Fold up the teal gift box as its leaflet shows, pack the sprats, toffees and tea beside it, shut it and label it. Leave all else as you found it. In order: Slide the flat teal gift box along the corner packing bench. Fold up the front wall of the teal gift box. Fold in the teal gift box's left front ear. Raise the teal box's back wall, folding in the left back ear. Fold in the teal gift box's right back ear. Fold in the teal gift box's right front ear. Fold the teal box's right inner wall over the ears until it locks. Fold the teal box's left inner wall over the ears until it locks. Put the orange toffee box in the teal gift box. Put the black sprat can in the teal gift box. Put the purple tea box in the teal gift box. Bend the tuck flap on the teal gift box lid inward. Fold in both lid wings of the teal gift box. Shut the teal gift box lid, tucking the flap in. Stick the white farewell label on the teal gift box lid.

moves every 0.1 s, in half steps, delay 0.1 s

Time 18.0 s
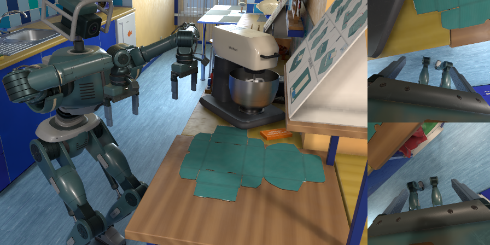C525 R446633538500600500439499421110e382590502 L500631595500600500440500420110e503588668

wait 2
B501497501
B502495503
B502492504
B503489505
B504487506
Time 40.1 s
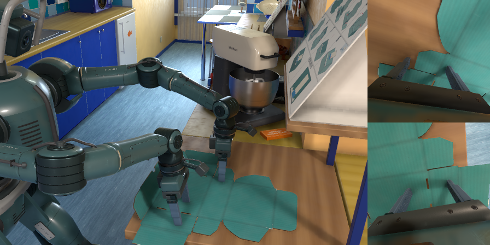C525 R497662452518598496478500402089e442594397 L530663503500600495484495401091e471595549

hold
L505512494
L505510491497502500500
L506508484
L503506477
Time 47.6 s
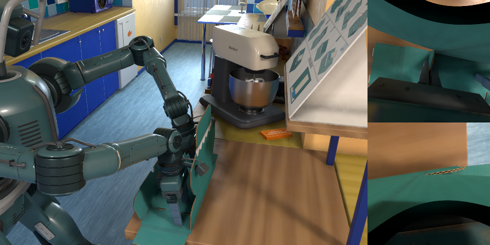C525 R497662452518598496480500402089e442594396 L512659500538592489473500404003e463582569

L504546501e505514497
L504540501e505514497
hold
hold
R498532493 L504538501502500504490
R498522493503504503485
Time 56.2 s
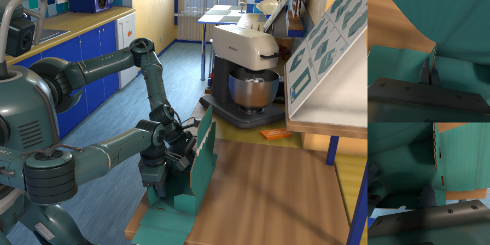C525 R484657463512597519477521405000e438594389 L513661500557580483472500404003e462584573

R499484411501500480500
R485482405501504477500
R478484401502510476500e410496415
R475488402502514473500e399500419
R475494404503514474500e397510433
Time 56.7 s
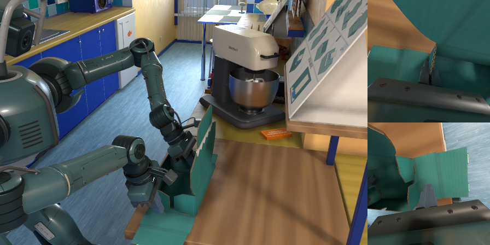C525 R482653439532593520478527406000e421593369 L513661500557580483472500404003e462584573

R480498421502512478500 Le506524499
R486500442501510486500
R495502472501506493500
R499504492
hold
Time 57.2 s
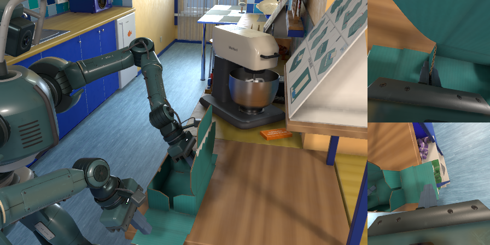C525 R477652421550585518475534409000e400595356 L513661500557580483472500404003e462584573

hold
hold
R504502501
R507502501
hold
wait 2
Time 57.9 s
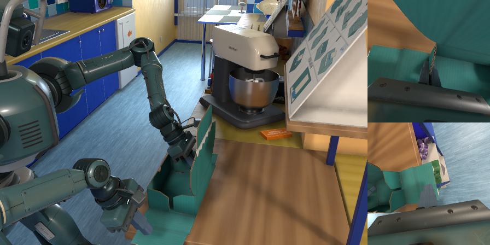C525 R477652421550585518474534409000e401595356 L513661500558580483472500404003e462584573

R505512488503504497500 L501540506
R508522475505506494500 L502540507e505538507
R508534465508508491500 L503540505e505544509
R508544465508510491500 Le504542511
R507556479505508494500 L505540507
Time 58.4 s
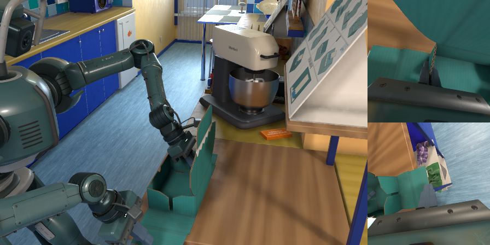C525 R478657416555581519472539412000e396598355 L513661500558580483472500404003e462586574

R505562497
R507552514
R509532523
R511504522
R509480518
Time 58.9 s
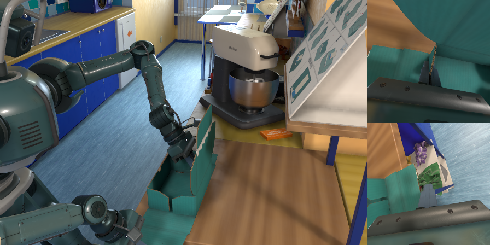C525 R479668417557580518470541414000e398604355 L513661500558580483472500404003e462587575

R509460515498498499500
R507454514498496499500
R509448518496492499500
R509448523493490499500
R513448529488490495500
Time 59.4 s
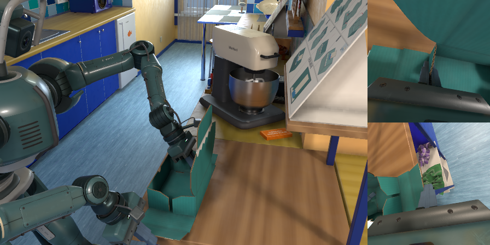C525 R480657420557580518474538411000e399601356 L513661500558580483472500404003e462587575

R513448534485490496500e533466517
R517448540480490496500
R516450544477492497510
R516452550478496495506 L503540505499498494500
R517458555480498496510
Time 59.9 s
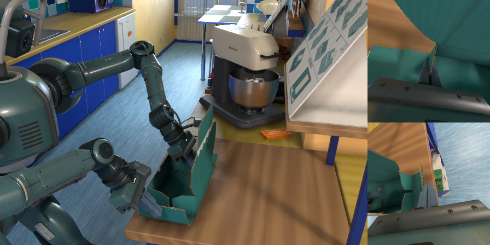C525 R483643429559580509482524405005e409592361 L513661500558580483472500404003e462587575

R517466558480502496500
R516474560480506496533
R517482558481510498500
R517490555484510500540
R519506549490506502536
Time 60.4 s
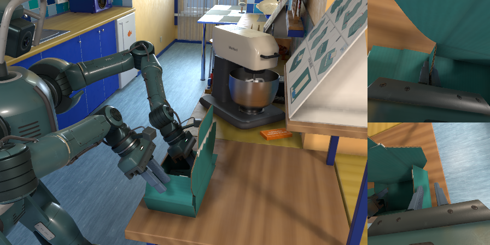C525 R487634444563578491477508403033e426583377 L513661500558580483472500404003e462587575

R520522542495504503540
R521538528495504503540
R521548515494504501500
R523552503494504498500
R525556495496504499500
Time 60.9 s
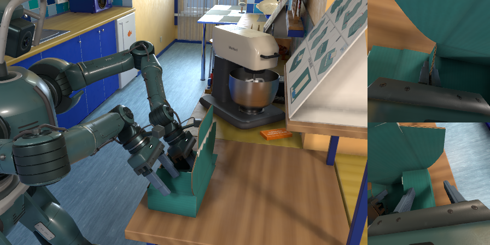C525 R491642452561577484473502404078e436583390 L513661500558580483472500404003e462587575

R528554492
R529556490497502500488
R528550492
R522544492499500502476
R515532494
